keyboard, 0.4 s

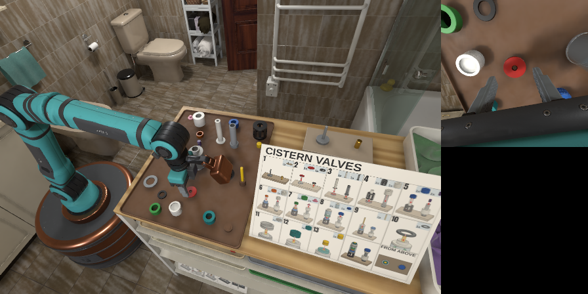R -185 677 441, 0 100 0, 21 0 98, 60. Base. Camera 737, -8 74 66, 99 11 0

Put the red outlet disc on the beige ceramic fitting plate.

> f4
